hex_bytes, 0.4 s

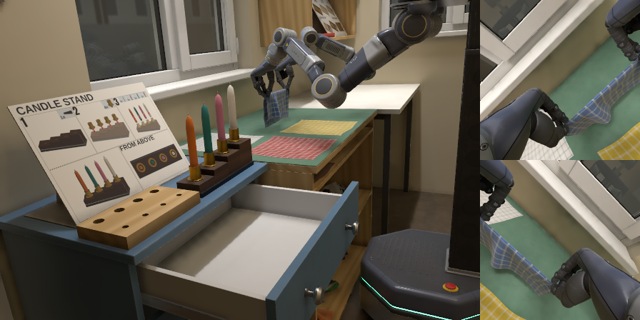R 178 208 1760, -1 100 1, -94 -1 34, 0, tips 17 31 123, 22 44 123, 5 38 121, -10 43 56, -22 42 51. L 81 208 1580, -1 100 0, 79 1 -61, 0, tips 16 -31 123, 22 -44 123, 6 -43 123, -10 -43 56, -22 -42 51. Base. Camera 1121, -2 29 96, 100 8 0

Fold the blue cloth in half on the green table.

82A6E88A4800800800FFF80080080080080080080080080080080080080080080082291C898800800800FFF800800800800800800800800800800800800800800800800800800
